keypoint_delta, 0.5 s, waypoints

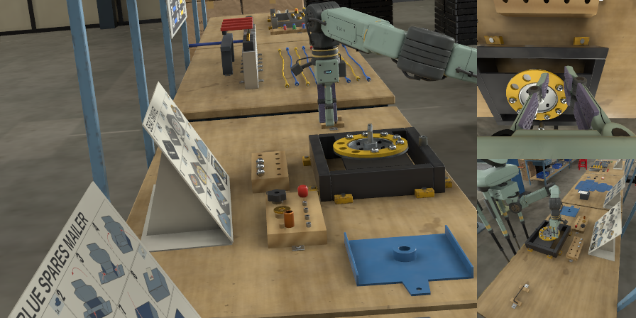R 184 475 1841, 1 100 0, 1 0 100, 28. Base. Camera 614, -3 29 96, 100 9 0

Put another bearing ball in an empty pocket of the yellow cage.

R333545482500499500500500500
